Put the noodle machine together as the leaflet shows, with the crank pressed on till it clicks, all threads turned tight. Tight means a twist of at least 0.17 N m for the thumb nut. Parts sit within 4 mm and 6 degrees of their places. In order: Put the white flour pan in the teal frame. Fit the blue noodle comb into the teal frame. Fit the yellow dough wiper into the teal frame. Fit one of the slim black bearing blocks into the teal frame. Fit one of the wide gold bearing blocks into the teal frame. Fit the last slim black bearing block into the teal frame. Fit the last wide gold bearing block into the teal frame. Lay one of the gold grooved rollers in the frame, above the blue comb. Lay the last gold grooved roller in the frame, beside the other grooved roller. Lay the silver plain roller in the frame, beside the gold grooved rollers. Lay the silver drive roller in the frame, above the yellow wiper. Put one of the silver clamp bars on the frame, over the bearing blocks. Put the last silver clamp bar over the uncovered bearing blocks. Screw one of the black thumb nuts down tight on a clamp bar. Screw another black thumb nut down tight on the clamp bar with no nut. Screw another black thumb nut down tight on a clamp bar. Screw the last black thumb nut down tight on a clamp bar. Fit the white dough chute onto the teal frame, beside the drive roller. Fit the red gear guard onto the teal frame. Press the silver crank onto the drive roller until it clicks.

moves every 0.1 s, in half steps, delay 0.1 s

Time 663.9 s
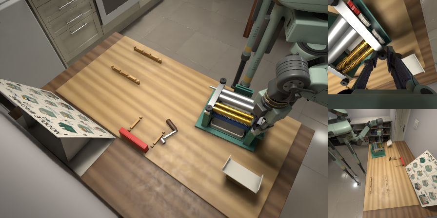C556 R569652339500600500537500407023e654621327

hold
R499500502500504500500
hold
hold
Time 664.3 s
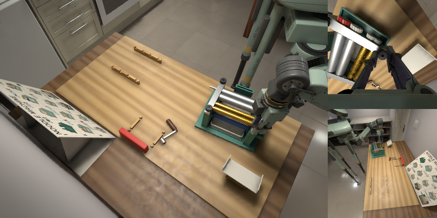C556 R570652339500600500505500400023e651626325

R497500503500450500510
R497500503500400500507e523446526
R497500503499382502500
R499500502500380500500
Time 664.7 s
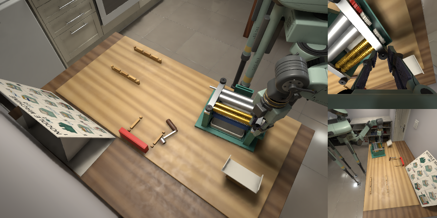C556 R569652339500600500551500414030e654620327

R498500499500382500500e514450530
R500500497500380500500e507474516
R498500499499378502500e503492505
R498500499499380502500e500500500
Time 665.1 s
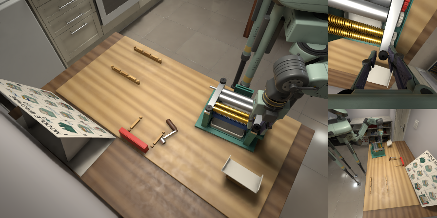C556 R569652339500600500599500487030e657610333

R500500497500382500500e498506496
R500500497500380500500e497508495
R500500497500378500500e502498501
R500500500500380500500e503496503
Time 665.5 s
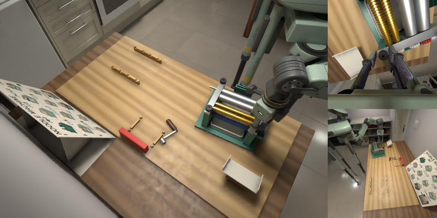C556 R569652339500600500573500569030e656611333

R501500498499380502500e501504498
R501500498499378502500e501504498
R501500498500380500500e503502500
R503500500500382500500e502494504
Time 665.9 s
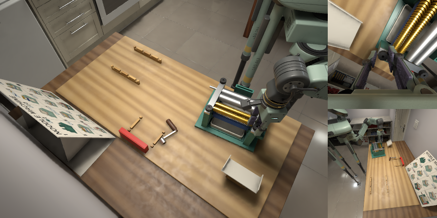C556 R569652338500600500492500600030e657611333

R503500500500378500500e503498503
R502500501500380500500e501504498
R500500500500382500500e503502500
R500500500499380502500e505490507
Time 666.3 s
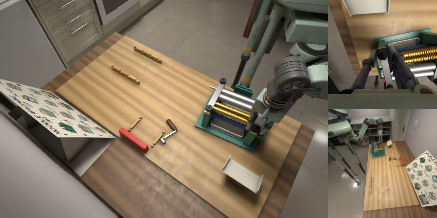C556 R569652338500600500417500556030e657611333

R502500501499380502500e506492505
R502500501500380500500e501502498
R502500501500382500500e499510494
R502500501500396500484e500498503
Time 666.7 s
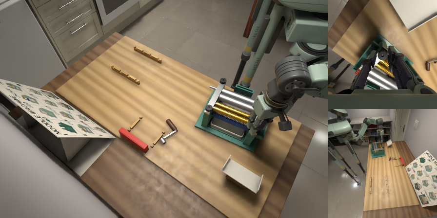C556 R570652338500600500405500470030e658610334

R500500500500478500500
R498500499500568500500
R498500499500610500500e477564461
R498500499501618498500e480548471
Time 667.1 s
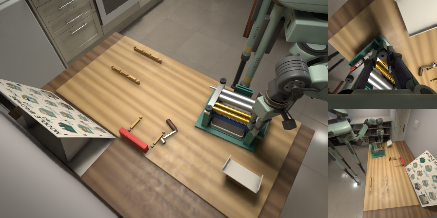C556 R570652338500600500403500474023e657614332

R498500499501620498500e489524486
R498500499500618500500e497504497
R498500499500620500500e500494503
R498500499500622500500e500494503
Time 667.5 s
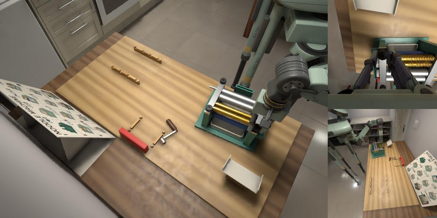C556 R569652338500600500420500560023e654620328

R498500499500618500500e497504497
R497500500500618500500e498502499
R497500500500620500500e500492503
R497500500500622500500e500492503
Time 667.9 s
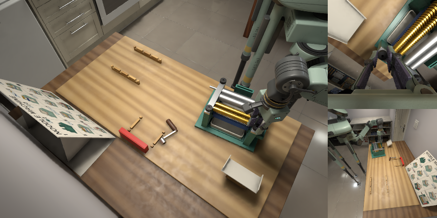C556 R569652338500600500496500600023e654620328

R497500500500618500500e497504497
R497500500500620500500e494504498
R497500500500620500500e497498500
R497500500500620500500e502492504
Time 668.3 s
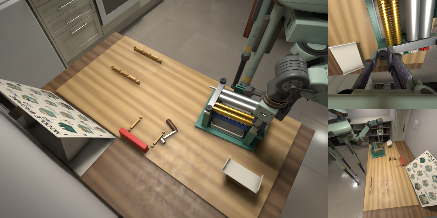C556 R569652339500600500576500565023e654620328

R499500502500620500500e497500500
R499500502500622500500e496502499
R499500502500620500500e497498500
R499500502498620499500e497502497
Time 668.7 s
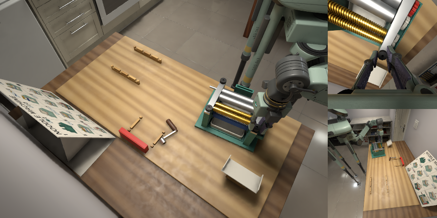C556 R569652339500600500598500481023e654620328

R499500502498620499500e495506496
R499500502500620500500e500500500
R499500502500620500500e495514493
R499500502500612500500
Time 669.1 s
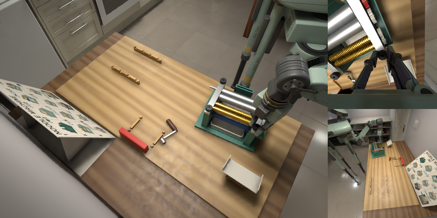C556 R569652339500600500546500411023e654621327

R499500502500570500500
R499500502500526500500
hold
hold
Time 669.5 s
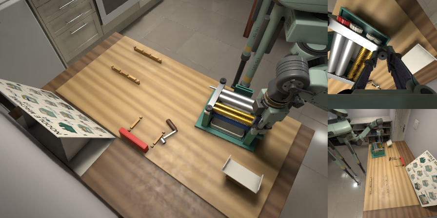C556 R570652339500600500505500400023e652626325

R497500503500450500510
R497500503500400500507e523446526
R499500502500380500500
R500500500500380500500
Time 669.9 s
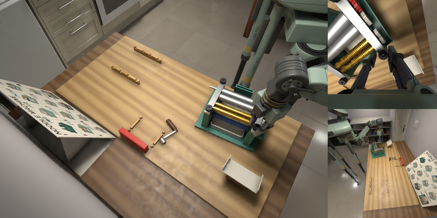C556 R569652339500600500551500414030e654621327

R498500499500380500500e516452528
R498500499499380502500e509466520
R498500499499382502500e504488508
R498500499502382501500e500504497
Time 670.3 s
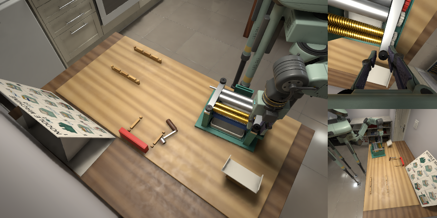C556 R569652339500600499599500486030e657610333

R498500499502382501500e498512493
R500498497500380500500e501502498
R500500497500380500500e502498501
R501500498500380500500e500498500
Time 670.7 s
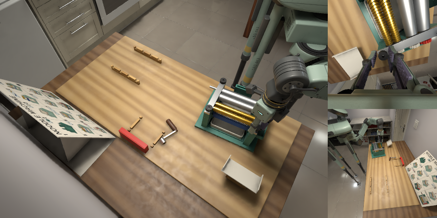C556 R569652339500600500572500569030e657611333

R501500498500382500500e500502500
R501500498500382500500e500506497
R501500498500378500500e503498503
R501500498500382500500e502494504
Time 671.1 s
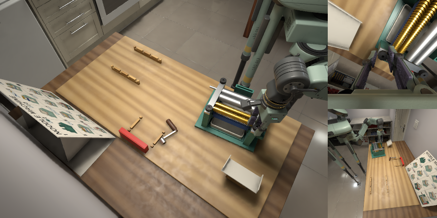C556 R569652338500600501492499600030e657611333

R503500500498378499500e500500500
R502500501500380500500e501502498
R502500501500380500500e503502500
R502500501500380500500e503494505
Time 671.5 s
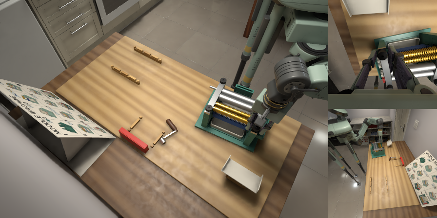C556 R569652338500600501417500555030e657611333

R502500501500380500500e503498503
R502500501500380500500e500504497
R502500501500382500500e500500500
R499500502500396500485e500496503
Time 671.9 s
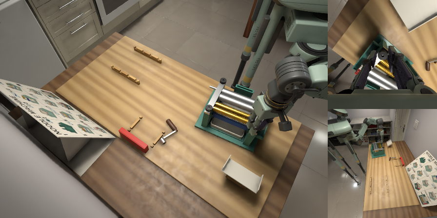C556 R570652338500600501405500470030e658610333

R500500500500478500500
R500500500500570500500e484546472
R500500500500614500500
R498500499500620500500e482542475
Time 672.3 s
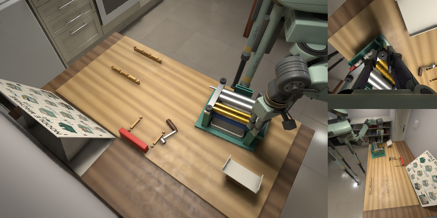C556 R569652339500600500403500474023e657614331

R498500499500620500500e492514491
R498500499500618500500e495506496
R498500499500620500500e498502499
R498500499500618500500e497498500
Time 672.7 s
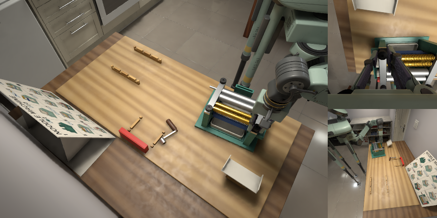C556 R569652338500600500414500550023e654620328

R497500497500622500500e500494503
R497500497500622500500e496500499
R496500499500620500500e497498500
R496500499500620500500e499494502
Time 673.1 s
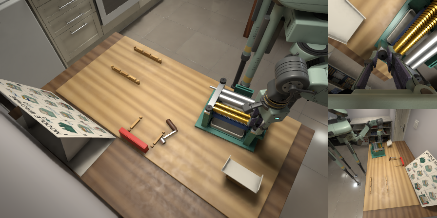C556 R569652338500600500485500599023e654620328

R497500500500618500500e497504497
R497500500500618500500e497504497
R497500500500620500500e500494503
R496500502500618500500e500492503
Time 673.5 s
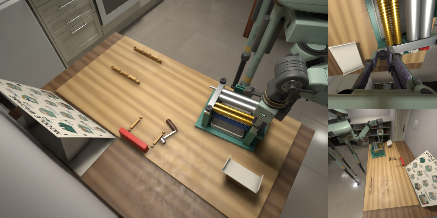C556 R569652339500600500576500565023e654620328

R496500502500620500500e500504497
R497500503500620500500e497504497
R497500503500622500500e500500500
R497500503500620500500e502492504
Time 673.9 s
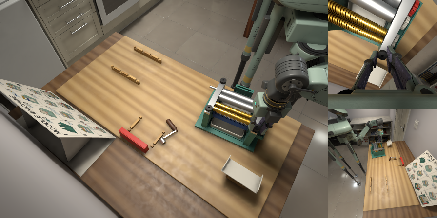C556 R569652339500600499598500482023e654620327

R499500502501622498500e500500500
R500500503501620498500e498502499
R500500503500620500500e490522490
R500500503500614500500e489530486
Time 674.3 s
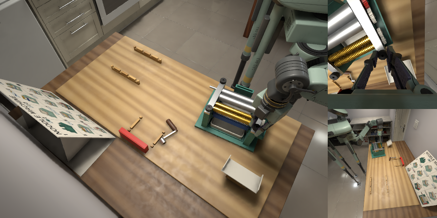C556 R569652339500600500547500412023e654620328

R500500503500572500500
R500500503500526500500
hold
hold
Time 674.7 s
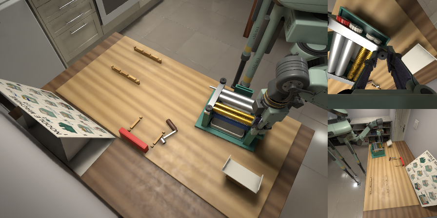C556 R569652339500600500505500400023e652625325

R499500502500450500510e513466516
R497500503500400500507
R497500503500382500500
R500500500500380500500
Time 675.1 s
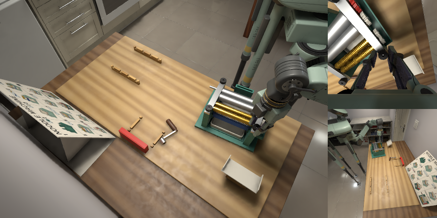C556 R569652339500600500550500413030e654619328

R500500500500378500500e512462523
R498500499500380503500e505486509
R498500499500380503500e502500501
R498500499500382500500e498502499
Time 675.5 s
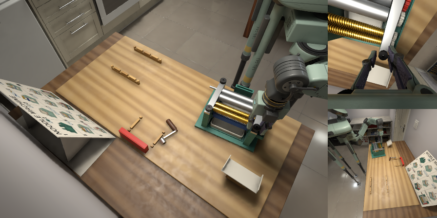C556 R569652339500600500599500487030e657610333

R498500499500382500500e497498500
R500500497500380500500e498500499
R500500497500378500500e500504497
R500500497500378500500e502500501
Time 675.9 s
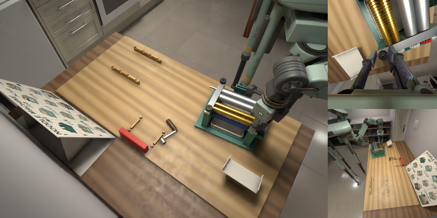C556 R569652339500600500573500568030e657610333

R501500498500380500500e503498503
R501500498499380502500e503500500
R501500498499382502500e501502498
R503500500500378500500e500506497
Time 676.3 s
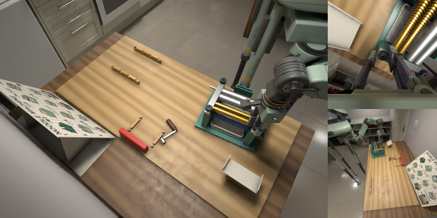C556 R569652338500600500492500600030e657610333

R502500501500380500500e502496504
R502500501500382500500e502494504
R502500501500380500500e501502498
R503500500500380500500e501504498
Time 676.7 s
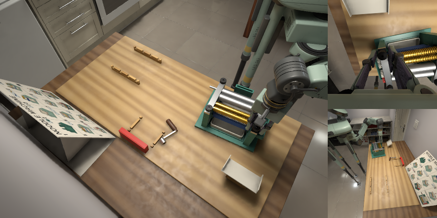C556 R569652338500600500417500555030e657610334

R502500501500382500500e502500501
R502500501500380500500e503494505
R499500502500378500500e503496503
R500500500500394500470e502498501
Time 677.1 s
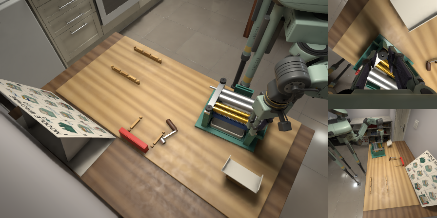C556 R570652338500600500405500470030e658610334

R500500500500480500500e494522485
R500500500500570500500
R498500499500610500500e478562464
R500500500500618500500e482546475
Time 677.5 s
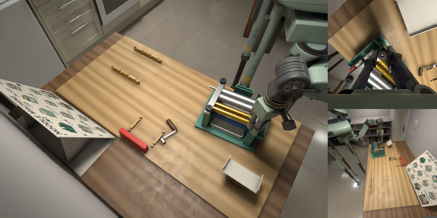C556 R569652338500600500404500473023e657615331

R500500500500622500500e492516491
R498500499500622500500e497504497
R498500499500620500500e498500499
R498500499500620500500e497498500
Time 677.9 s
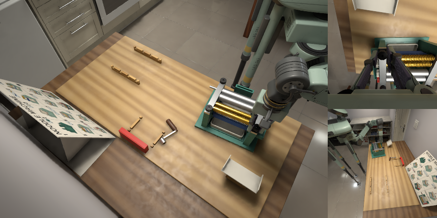C556 R569652338500600500420500560023e654620328

R498500499500618500500e500494503
R498500499500622500500e497498500
R498500499500618500500e497498500
R497500500500620500500e499496502
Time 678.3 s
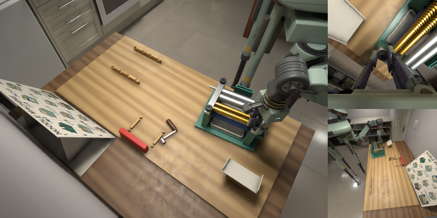C556 R569652339500600500496500600023e654620328

R497500500500620500500e500494503
R497500500500622500500e496500499
R497500500500620500500e497498500
R497500500500620500500e499496502
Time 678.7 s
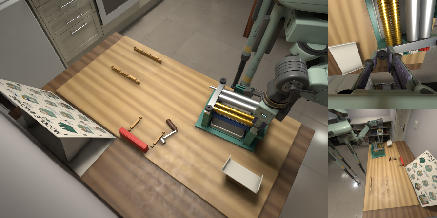C556 R569652339500600500576500565023e654620328

R497500500500620500500e495506496
R497500500500622500500e495506496
R497500503500620500500e497498500
R497500503500620500500e502490504
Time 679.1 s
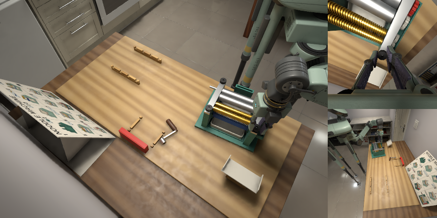C556 R569652339500600500598500481023e654621327

R499500502500620500500e500500500
R499500502500624500500e498504499
R500500503500624500500e489524488
R500500503500614500500e487530484
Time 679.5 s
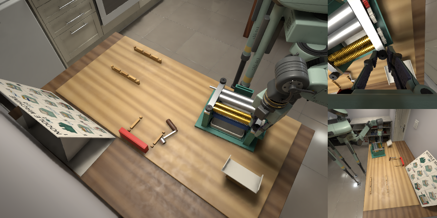C556 R569652339500600500547500412024e654620328

R500500503500572500500
R499500502500528500500e498504499
R500500503
hold
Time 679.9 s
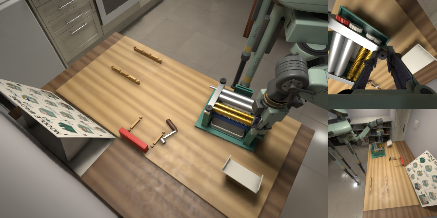C556 R569652339500600499506499400023e652624326

R500500503500492500510
R500500503502452501507
R499500502502406501500
R500500500500384500500e522436533
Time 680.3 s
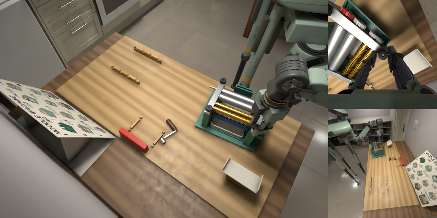C556 R569652339499600500530500405030e653622327

R497500500500380500500
R497500500500380500500e510462523
R498500499502380501500e502490507
R500500497502380501500e500500500
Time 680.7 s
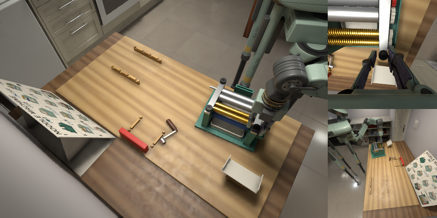C556 R569652339500600500593500464030e657611333

R500500497500396500470e498502499
R500500500500478500500
R499500502500564500500
R499500502499604502500
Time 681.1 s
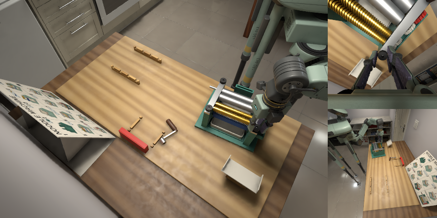C556 R569652339500600500600500505024e656612332

R499500502499614502500e488540477
R497500500500612500500e496514492
R500500503500614500500e498504499
R500498503502618501500e495516493
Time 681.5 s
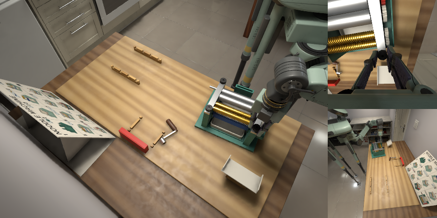C556 R569653339501600500573499431023e654620328

R500498503500614500500e495512493
R500498503500584500500
R500498503500552500500e495512493
R499498502500526500500
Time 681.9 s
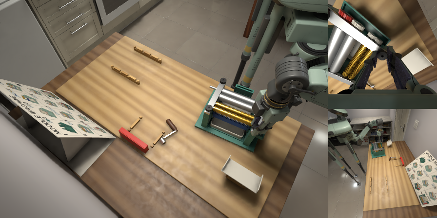C556 R570653339500600500517500401023e653623326

hold
hold
R497498503500504500510
R497498503500502500509
